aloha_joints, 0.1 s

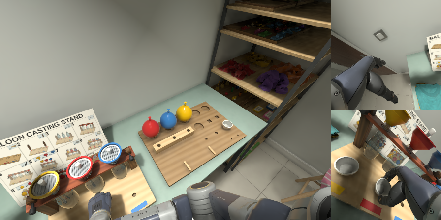R joints -33 31 -68 78 -10 -81 76, 271 217 865, 6 1 -100, 91 42 6, 53, tips 15 13 125, 24 81 126, 6 80 125, -10 43 56, -22 42 51. L joints 50 95 64 84 -54 -107 -68, 162 684 1244, 0 -1 -100, -60 -80 0, 96, tips 15 12 123, 21 -106 124, 4 -106 125, -13 -107 122, -28 -104 102. Torso joints 683. Base. Camera 114 -7 1548, 71 -10 -70, -13 -99 0
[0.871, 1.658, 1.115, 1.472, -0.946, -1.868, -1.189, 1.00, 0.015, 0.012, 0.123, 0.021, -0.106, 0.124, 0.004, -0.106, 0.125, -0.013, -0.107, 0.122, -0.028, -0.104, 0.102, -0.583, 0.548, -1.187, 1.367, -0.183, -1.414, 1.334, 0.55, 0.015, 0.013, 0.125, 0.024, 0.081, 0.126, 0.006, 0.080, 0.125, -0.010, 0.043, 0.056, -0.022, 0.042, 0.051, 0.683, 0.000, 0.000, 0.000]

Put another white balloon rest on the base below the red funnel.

[0.871, 1.658, 1.114, 1.472, -0.946, -1.868, -1.189, 1.00, 0.015, 0.012, 0.123, 0.021, -0.106, 0.124, 0.004, -0.106, 0.125, -0.013, -0.107, 0.122, -0.028, -0.104, 0.102, -0.582, 0.547, -1.187, 1.363, -0.183, -1.409, 1.335, 0.40, 0.016, 0.028, 0.123, 0.023, 0.074, 0.125, 0.006, 0.072, 0.124, -0.010, 0.042, 0.056, -0.021, 0.042, 0.051, 0.683, 0.000, 0.000, 0.000]
